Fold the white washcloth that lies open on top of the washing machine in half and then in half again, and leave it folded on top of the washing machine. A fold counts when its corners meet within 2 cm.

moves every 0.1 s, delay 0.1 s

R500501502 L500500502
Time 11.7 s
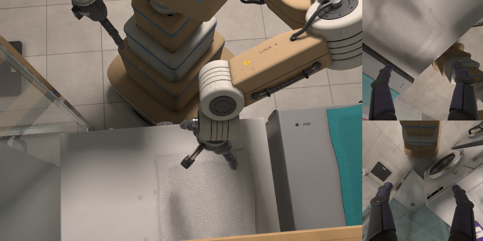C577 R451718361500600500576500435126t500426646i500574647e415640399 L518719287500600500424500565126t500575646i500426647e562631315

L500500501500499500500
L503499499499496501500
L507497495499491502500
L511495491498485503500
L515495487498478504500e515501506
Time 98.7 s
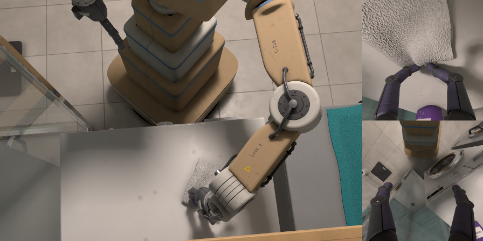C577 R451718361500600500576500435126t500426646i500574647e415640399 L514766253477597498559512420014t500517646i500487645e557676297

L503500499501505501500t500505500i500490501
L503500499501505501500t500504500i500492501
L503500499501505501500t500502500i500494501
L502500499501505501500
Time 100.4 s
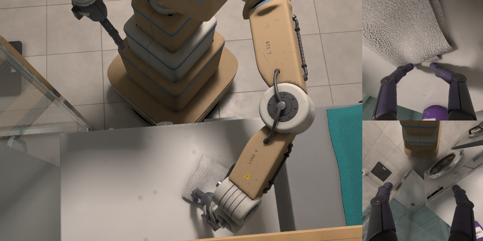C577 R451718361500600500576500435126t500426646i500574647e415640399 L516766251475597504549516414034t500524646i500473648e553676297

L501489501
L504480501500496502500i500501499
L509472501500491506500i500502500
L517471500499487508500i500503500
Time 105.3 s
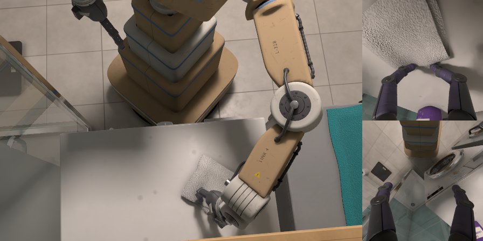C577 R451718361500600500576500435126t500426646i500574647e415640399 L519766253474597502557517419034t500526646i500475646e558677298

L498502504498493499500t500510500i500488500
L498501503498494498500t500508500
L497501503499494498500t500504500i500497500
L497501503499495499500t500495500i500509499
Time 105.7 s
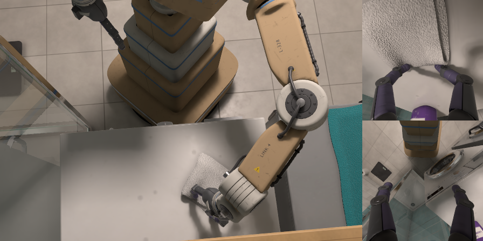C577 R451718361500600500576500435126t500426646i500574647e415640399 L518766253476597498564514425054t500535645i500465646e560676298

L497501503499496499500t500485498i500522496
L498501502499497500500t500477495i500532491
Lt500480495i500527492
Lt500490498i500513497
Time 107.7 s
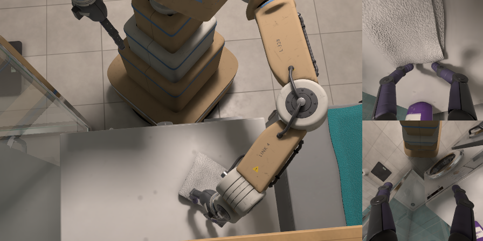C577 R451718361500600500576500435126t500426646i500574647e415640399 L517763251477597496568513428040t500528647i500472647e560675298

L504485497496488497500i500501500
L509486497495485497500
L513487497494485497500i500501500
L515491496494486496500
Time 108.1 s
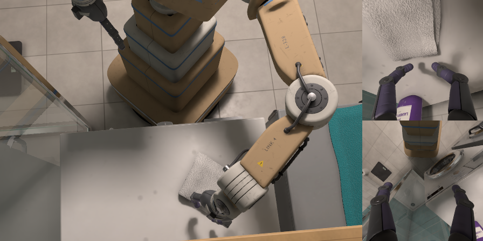C577 R451718361500600500576500435126t500426646i500574647e415640399 L519757249482597486580506440039t500528647i500472647e563673299

L515493496495486496500
L515495497495485497500
L514498499495485497500
L510502500494486496500
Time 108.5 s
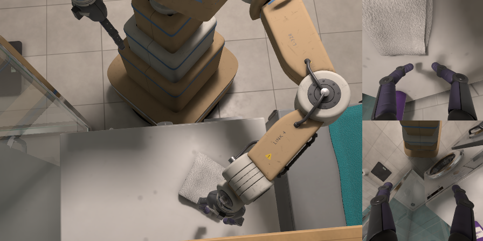C577 R451718361500600500576500435126t500426646i500574647e415640399 L526754247491597476591498458039t500528647i500472647e567672300

L506504500495487497500
L502502501497492498500
L501500501
hold
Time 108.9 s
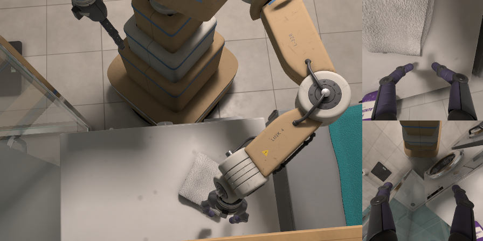C577 R451718361500600500576500435126t500426646i500574647e415640399 L528755246498595470596493472039t500528647i500472647e568673301

hold
L495507500505495499500
L491514499510491498500
L489518500512489497500
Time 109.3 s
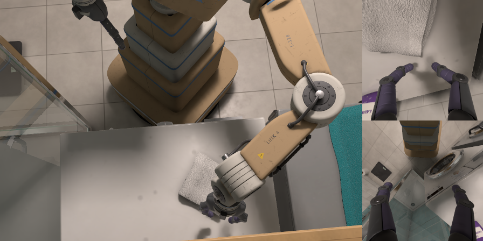C577 R452718361500600500576500435126t500426646i500574647e415640399 L528756246499596472596493474039t500528647i500472647e565673300

L492519502511489498500
L495516502507493499500
L499511502
L501506503
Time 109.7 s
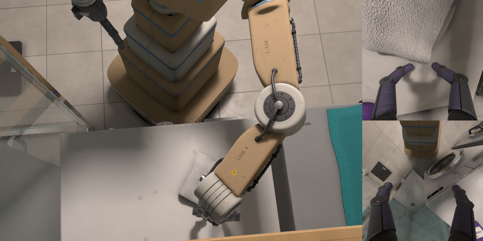C577 R451718361500600500576500435126t500426646i500574647e415640399 L525764246505599488599494487039t500528647i500472647e550676296

L503503505
L502501505
L502501505
L502500505
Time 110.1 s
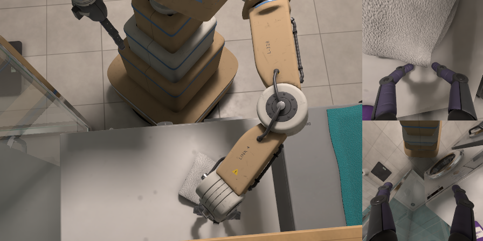C577 R451718361500600500576500435126t500426646i500574647e415640399 L525765248505599488599493487039t500528647i500472647e551677296

L503500505
L502500504
hold
hold
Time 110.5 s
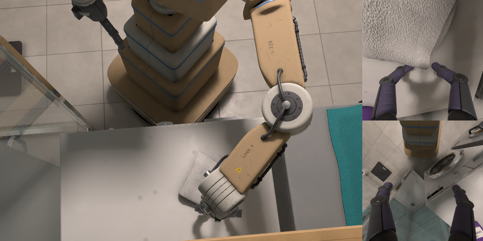C577 R451718361500600500576500435126t500426646i500574647e415640399 L526765249505599488599493487039t500528647i500472647e553677297

hold
L501499503500500499500
L502499504
L502500505
L502500505
hold
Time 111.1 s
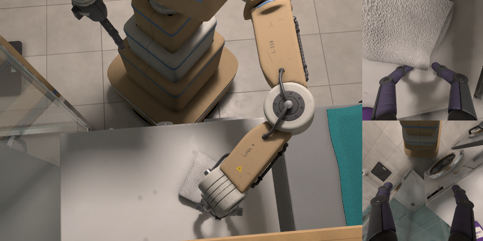C577 R451718361500600500576500435126t500426646i500574647e415640399 L527765250506599488599493487039t500528647i500472647e554677297

hold
hold
L496497497t500511500i500489500
L494491494t500523500i500477500
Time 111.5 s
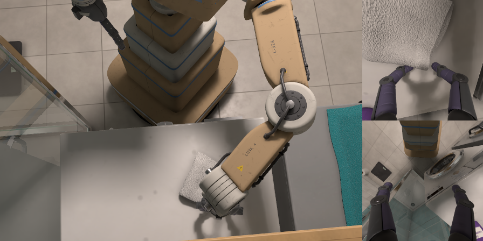C577 R451718361500600500576500435126t500426646i500574647e415640399 L527765250506599488599493487040t500528647i500472647e555677297

L496482499497505502500t500522499i500478500
Re500500500 L501475508493511505500e537485508
L507476517490514507500
L509484524490514507500
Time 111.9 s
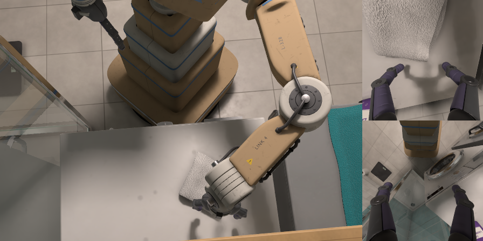C577 R451718361500600500576500435126t500426646i500574647e415640399 L526757250500598481597496477085t500551646i500450647e560673298

L510492529491514506500
L511497533491514506500
L512503534491514507500
L512508534491514507500
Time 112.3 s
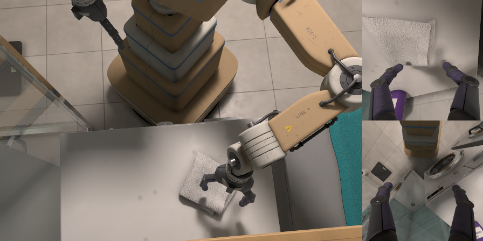C577 R451718361500600500576500435126t500426646i500574647e415640399 L530754262486594468591499459087t500552646i500449647e582674308

L511511532491515507500
L509513529491515507500
L508514522491515507500
L506513515491513506500
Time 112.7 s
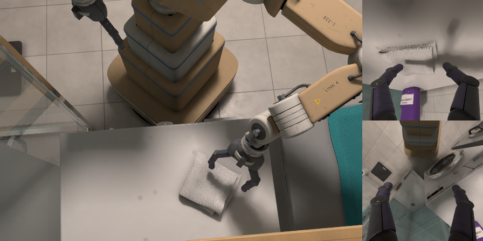C577 R451718361500600500576500435126t500426646i500574647e415640399 L534758274470587461580501440087t500552646i500449647e599678323

L504508507494508504500e511505519
hold
hold
hold
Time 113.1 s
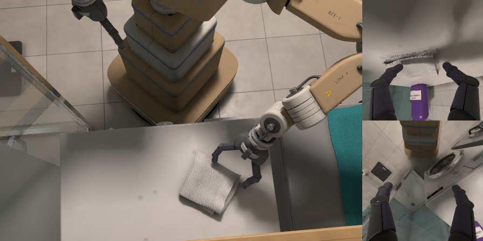C577 R451718361500600500576500435126t500426646i500574647e415640399 L535761276462583458574500433087t500552646i500449647e605679332

L498507502501497501500
L497514503501494502500
L498515502501495502500
L500511501
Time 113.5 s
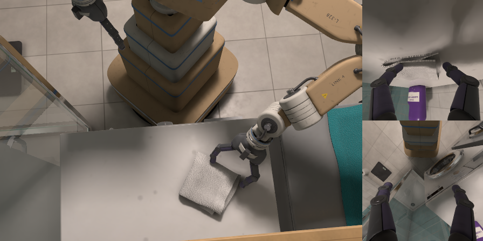C577 R451718361500600500576500435126t500426646i500574647e415640399 L535764276463583457577502437087t500552646i500449647e604679330

L500508501
L500506502
hold
hold
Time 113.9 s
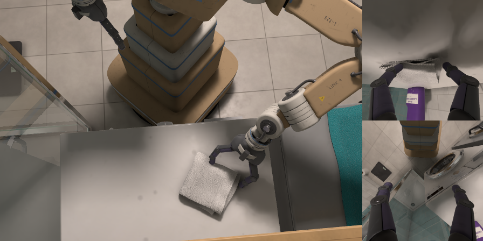C577 R451718361500600500576500435126t500426646i500574647e415640399 L535767276463582457578503438087t500552646i500449647e603679329

hold
Lt500485500
hold
hold
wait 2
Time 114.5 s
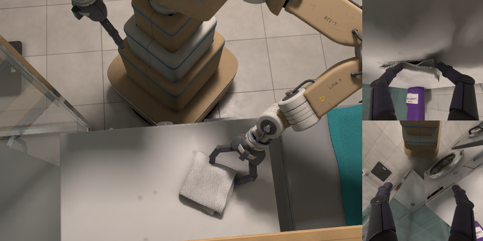C577 R451718361500600500576500435126t500426646i500574647e415640399 L534767276462582458578503438074t500539646i500449647e603679329

hold
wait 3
L501501501503500503500
L501499501506500507500
L502498500507500509500
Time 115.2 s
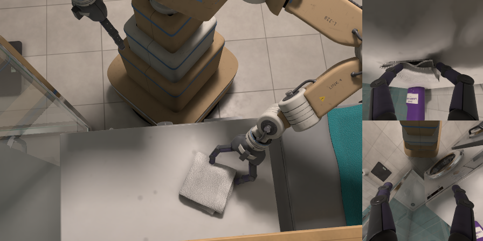C577 R451718361500600500576500435126t500426646i500574647e415640399 L535767276461582459578506438072t500537646i500449647e603679329

L502497500506500509500
L501498500504500506500
L500499501
hold
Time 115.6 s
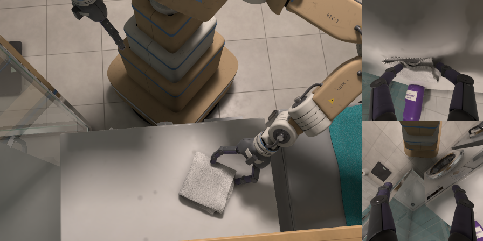C577 R451718361500600500576500435126t500426646i500574647e415640399 L535766276451581466576520439072t500537646i500449647e604679331

hold
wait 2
L502500499
L505498497499500499500
L507496496496500496500
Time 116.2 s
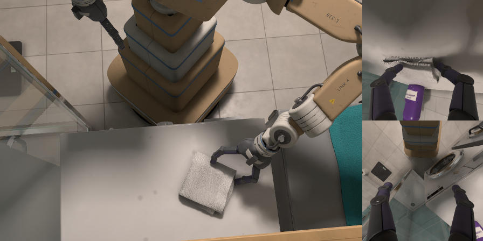C577 R451718361500600500576500435126t500426646i500574647e415640399 L535766276451580466576521439072t500537646i500449647e604679331

L506493496494501492500
L504488496492501490500
L502485497492500490500
L501490499
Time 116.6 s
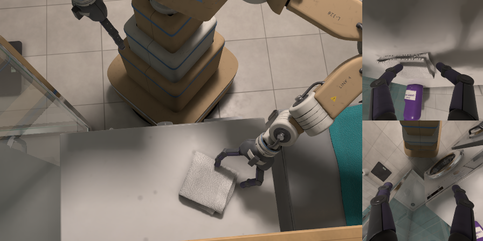C577 R451718361500600500576500435126t500426646i500574647e415640399 L538763273459582461577509437072t500537646i500449647e605679332

hold
hold
L516498505504498494500
L532497508508495488500
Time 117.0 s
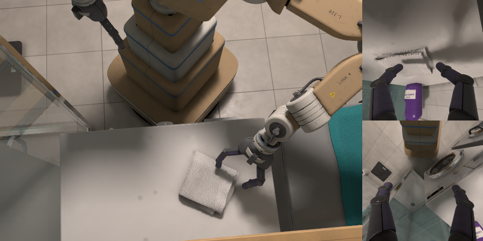C577 R451718361500600500576500435126t500426646i500574647e415640399 L538760273463582457578502437072t500537646i500449647e605678332

L536503508506496490500
L530510505
L519514502
L508513499
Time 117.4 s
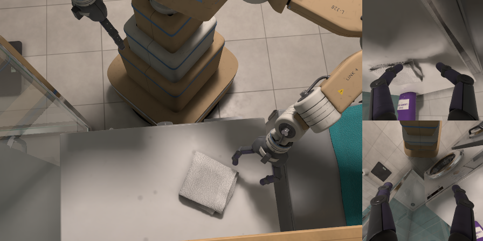C577 R451718361500600500576500435126t500426646i500574647e415640399 L551761275475589462580498441072t500537646i500449647e607677335

L500508496
L498503493
L498501493
L498500492
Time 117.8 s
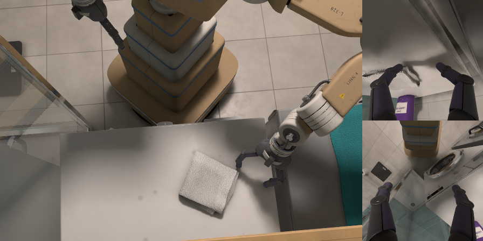C577 R451718361500600500576500435126t500426646i500574647e415640399 L553765273475589462580498441072t500537646i500449647e606677334

L498500493
L498500493
hold
hold
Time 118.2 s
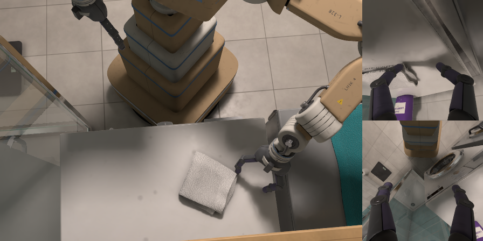C577 R451718361500600500576500435126t500426646i500574647e415640399 L552765270475589462580498441072t500537646i500449647e605677331

L500500501
hold
L500500502
L504500506
L507501511
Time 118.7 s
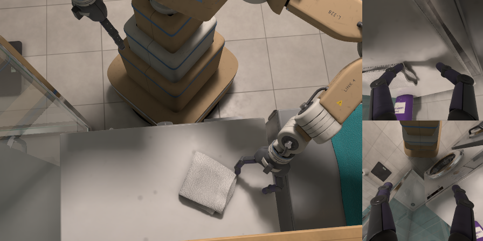C577 R451718361500600500576500435126t500426646i500574647e415640399 L552765270475589462580498441072t500537646i500449647e604677331

L506504510
L504507506
L501506500
L499503496
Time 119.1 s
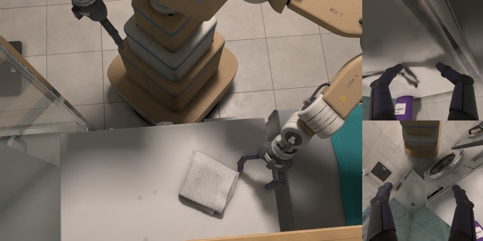C577 R451718361500600500576500435126t500426646i500574647e415640399 L555767272475589462580498441072t500537646i500449647e606677334

L498500495
L498500495
L498500495
L498500495
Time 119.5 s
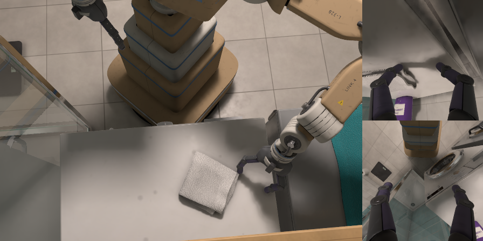C577 R451718361500600500576500435126t500426646i500574647e415640399 L554767270475589462580498441072t500537646i500449647e605677332

hold
hold
L500500501
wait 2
L501500505500499500500
L502497510e505502509
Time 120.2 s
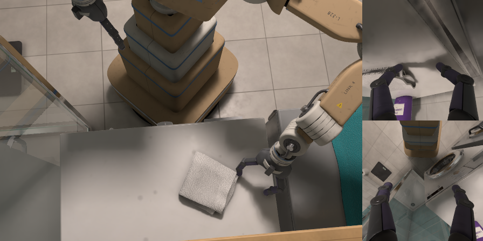C577 R451718361500600500576500435126t500426646i500574647e415640399 L554767268475589462580498441072t500537646i500449647e604677330

L502490514e507502513
L497484515e508500513
L487480512e502500504
L476481507500501501500
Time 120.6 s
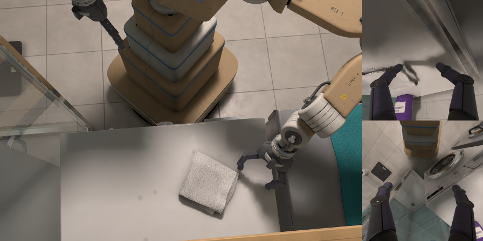C577 R451718361500600500576500435126t500426646i500574647e415640399 L554763273475589462581498441072t500537646i500449647e607678335

L465491500496503506500
L462502497493504511500
L474505498494503509500
hold
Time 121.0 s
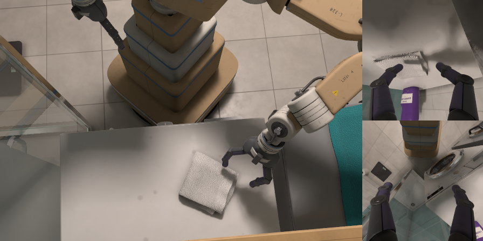C577 R451718361500600500576500435126t500426646i500574647e415640399 L541759273467585459579501439072t500537646i500449647e605678332

L498501501
hold
hold
Le500495498
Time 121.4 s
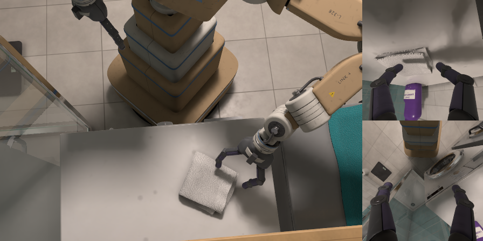C577 R451718361500600500576500435126t500426646i500574647e415640399 L538759273464583457578502438072t500537646i500449647e605678332

Le498491496
Re501499500 Le497488495
Le496488495
Le496489496
